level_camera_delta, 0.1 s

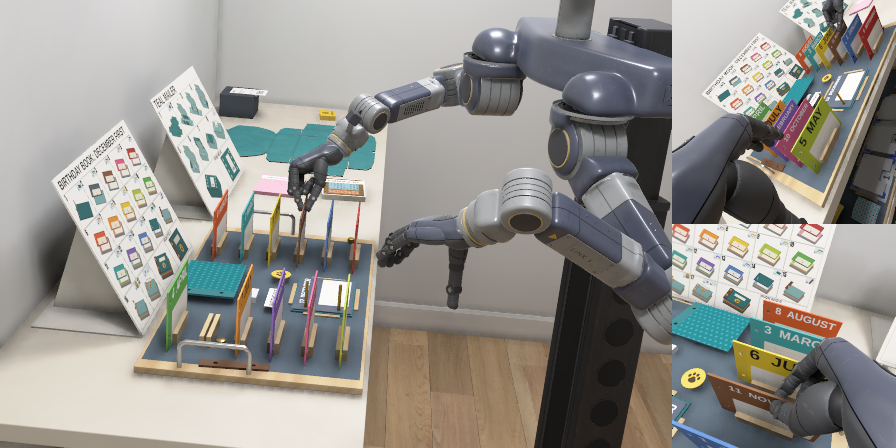R -16 644 1902, -3 88 -47, -100 0 7, 0, tips 15 41 124, 16 54 125, 6 44 73, -10 40 65, -21 39 59. L 171 557 1343, -18 97 18, 70 26 -67, 96, tips 15 12 123, 21 -106 124, 4 -106 125, -13 -107 122, -28 -104 102. Base. Camera 763, 2 34 94, 100 -7 0

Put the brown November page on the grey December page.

R498475499500500497500t503526488i505475487m500500497r500500497l501500497 L500500500 B500500500
